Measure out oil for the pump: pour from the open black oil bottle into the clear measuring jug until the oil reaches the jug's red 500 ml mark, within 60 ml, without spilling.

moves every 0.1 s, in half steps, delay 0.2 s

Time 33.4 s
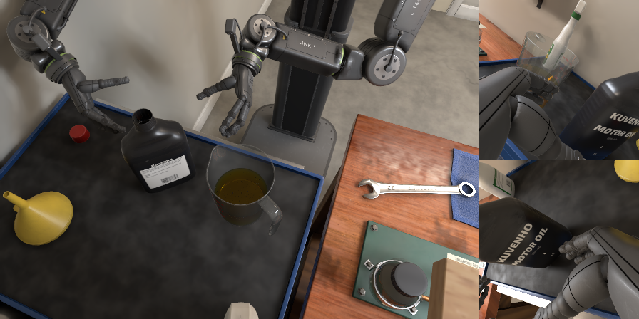C561 R436626355597526501485560422081t513490603i518589604m503590605r489590602l476588586e426584440 L481629352419534451448500586080t513510603i518411604m503411605r489410602l477414587e577634393

hold
hold
hold
hold
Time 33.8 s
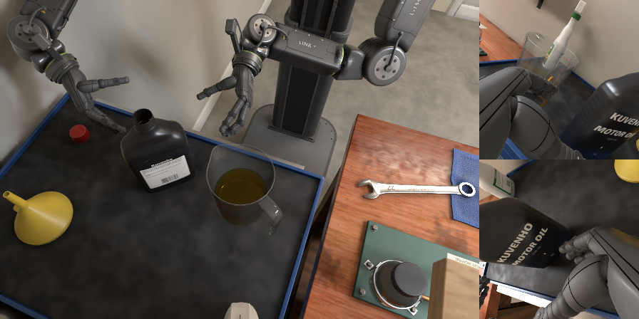C561 R436626355597526501485560422081t513490603i518589604m503590605r489590602l476588586e426584441 L481629352419534451448500586080t513510603i518411604m503411605r489410602l477413586e577634393

hold
hold
hold
hold
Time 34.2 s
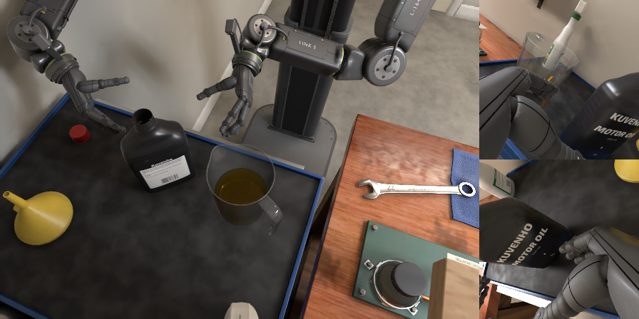C561 R436626355597526501485560422081t513490603i518589604m503590605r489590602l476588586e426584441 L481629352419534451448500586080t513510603i518411604m503411605r489410602l477413586e577634393

hold
hold
hold
hold
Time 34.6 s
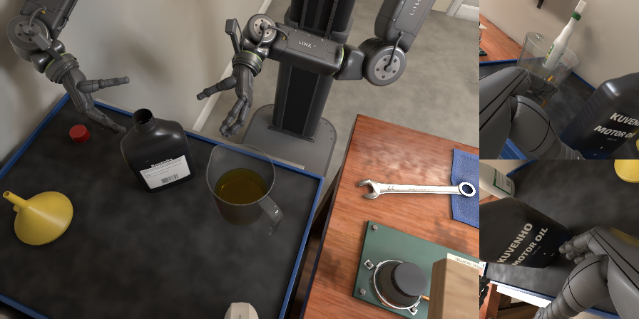C561 R436626355597526501485560422081t513490603i518589604m503590605r489590602l476588586e426584441 L481629352419534451448500586080t513510603i518411604m503411605r489410602l477413586e577634393

hold
hold
hold
hold
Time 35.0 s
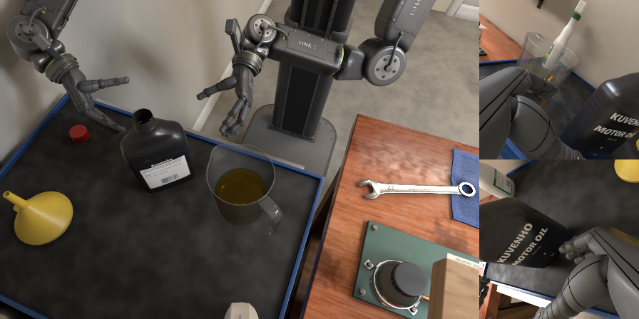C561 R436626355597526501485560422081t513490603i518589604m503590605r489590602l476588586e426584441 L481629352419534451448500586080t513510603i518411604m503411605r489410602l476413586e577634393

done
